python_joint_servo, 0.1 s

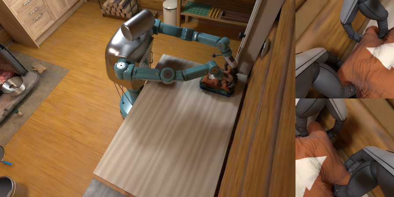R joints 98 -7 -65 29 50 -60 21, 758 -12 82, 3 0 -100, 97 25 3, 35, tips 16 24 124, 21 71 124, 4 76 125. L joints 94 7 -52 37 57 -63 -8, 767 112 83, 4 0 -100, -88 48 -3, 28, tips 16 -28 123, 21 -69 124, 4 -73 124. Torso joints 177. Base. Camera 697 -930 1223, -30 47 -83, 92 38 -11
right.servo_j([1.718, -0.114, -1.131, 0.510, 0.880, -1.052, 0.366])
right.gripper.move(0.035)
right.move_thumb(0.016, 0.024, 0.124)
right.move_index(0.021, 0.071, 0.124)
right.move_middle(0.004, 0.076, 0.125)
left.servo_j([1.641, 0.125, -0.900, 0.638, 0.998, -1.104, -0.138])
left.gripper.move(0.028)
left.move_thumb(0.016, -0.028, 0.123)
left.move_index(0.021, -0.069, 0.124)
left.move_middle(0.004, -0.073, 0.124)
torso.move(0.177)
base.move(0.000, 0.000, 0.000)

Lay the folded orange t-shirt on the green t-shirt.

right.servo_j([1.726, -0.137, -1.125, 0.454, 0.888, -1.031, 0.339])
right.gripper.move(0.033)
right.move_thumb(0.016, 0.022, 0.124)
right.move_index(0.021, 0.069, 0.124)
right.move_middle(0.004, 0.071, 0.125)
left.servo_j([1.651, 0.108, -0.896, 0.594, 1.002, -1.090, -0.161])
left.move_thumb(0.015, -0.026, 0.124)
left.move_index(0.021, -0.068, 0.124)
left.move_middle(0.004, -0.069, 0.125)
